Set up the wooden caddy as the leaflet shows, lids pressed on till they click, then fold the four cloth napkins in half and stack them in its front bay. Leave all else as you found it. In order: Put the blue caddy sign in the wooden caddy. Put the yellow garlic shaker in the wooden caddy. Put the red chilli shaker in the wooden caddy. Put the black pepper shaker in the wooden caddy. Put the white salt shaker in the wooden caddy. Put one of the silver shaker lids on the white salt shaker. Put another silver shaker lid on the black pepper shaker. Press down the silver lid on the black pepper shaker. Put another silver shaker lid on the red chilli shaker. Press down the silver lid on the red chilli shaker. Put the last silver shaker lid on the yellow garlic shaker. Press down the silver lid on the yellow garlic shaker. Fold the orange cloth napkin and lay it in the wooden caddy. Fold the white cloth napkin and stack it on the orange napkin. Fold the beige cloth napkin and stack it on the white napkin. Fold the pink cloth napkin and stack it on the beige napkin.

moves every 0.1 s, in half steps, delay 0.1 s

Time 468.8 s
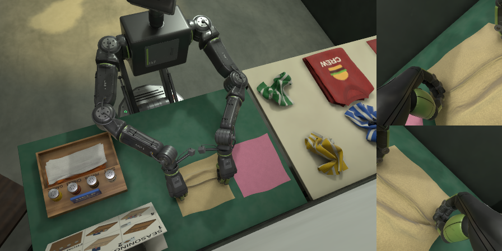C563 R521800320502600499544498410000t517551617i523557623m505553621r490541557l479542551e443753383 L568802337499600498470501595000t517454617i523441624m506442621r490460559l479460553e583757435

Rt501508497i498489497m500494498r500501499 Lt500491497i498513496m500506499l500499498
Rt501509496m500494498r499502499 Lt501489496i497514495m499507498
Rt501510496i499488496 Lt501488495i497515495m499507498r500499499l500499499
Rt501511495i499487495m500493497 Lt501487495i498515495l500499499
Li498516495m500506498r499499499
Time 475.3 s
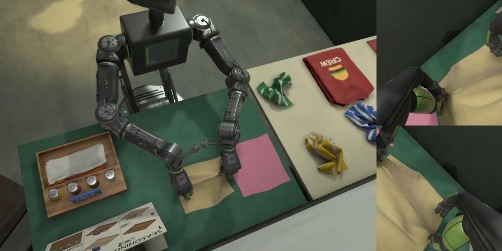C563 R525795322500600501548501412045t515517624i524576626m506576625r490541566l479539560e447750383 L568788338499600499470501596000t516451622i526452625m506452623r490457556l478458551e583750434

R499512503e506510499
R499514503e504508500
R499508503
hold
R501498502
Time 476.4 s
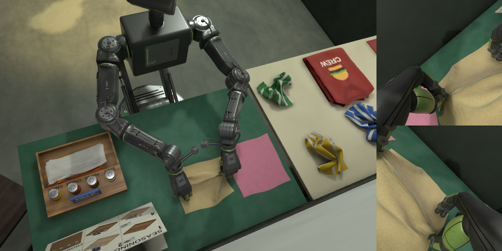C563 R525799322500600501548501412045t515517624i524576626m506576625r490541566l479539560e447752383 L568787338499600499470501596000t516451622i526452625m506452623r490457556l478458551e583750434

R499520503
R497524504
Rt500501501i500501500
R497522504
hold
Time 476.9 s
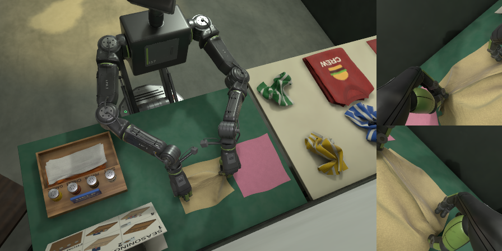C563 R525800322501600501548500412044t515517624i524576625m506576625r490541566l479539560e447753383 L568787338499600499470501595000t516451622i526452625m506452623r490457556l478458551e583750434

R497520504m501501501
Rt501501501
hold
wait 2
R497520504501498502500
R499518503t500506499i500498500m500498500
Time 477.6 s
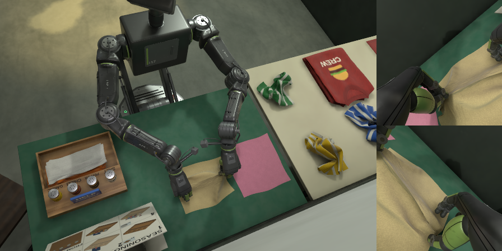C563 R525800322500600502548501413044t515517625i524576625m506576625r490541566l479539560e448752383 L568787338499600499470501596000t516451622i526452625m506452623r490457556l478458551e583750434

R499518503501500502500t501517496i499492499m500492498r500500498l500501498
Rt502528493i499488498m500488497r500500497l501500497
Rt502528492i499486497m500488496l501501497
Rt502520493i499484497m500490497r500500497l501501497
Rt501509497i499485497m500493498r499500497
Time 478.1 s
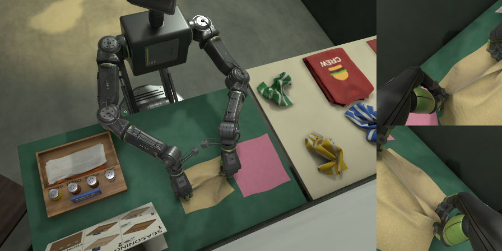C563 R526800321500600500548500412002t517548616i523569624m506561621r491541562l479540556e448753383 L568787338499600499470501596000t516451622i526452625m506452623r490457556l478458551e583750434

R494518510t500505499i499485497m500494499l500500498
Rt500505499i499486497m499495499r500500497l500500498
R493518508t500506498i499486497m499494499l500500498
Rt500507497i498486497m500493498r500501497l500501498
R493520508t501508497i498486497m500492498l500501498
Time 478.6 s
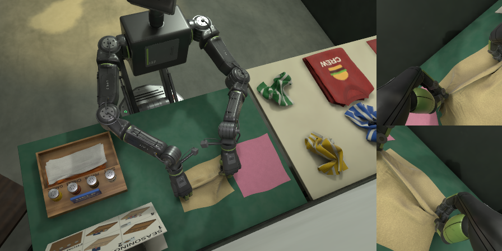C563 R526800321501600500548500412000t517549618i523564624m506558622r490541558l478541552e448753383 L568787338499600499470501595000t516451622i526452625m506452623r490457556l478458551e583750434

Rt501509496i498485496m500492497
Rt501510496m499492497r500501499l500501499
R493522508i498484496m500491497
Rr500501499
Rt500511495i498484496m500491496
Rt500512494i498483495m499490496
Rt500513494
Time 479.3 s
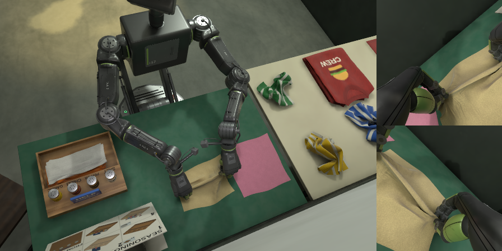C563 R526800321501600500548499412000t518549619i524563625m506556623r490542556l478542551e448753383 L568787338499600499470501596000t516451622i526452625m506452623r490457556l478458551e583750434

R492522511
Ri497483494m499490495
Rt500514493i497482494
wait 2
Rt500511495i498483495m500492496
Rt499509496i498484495
R492520511t499508497m501493497
R492518511t499507497i498485495
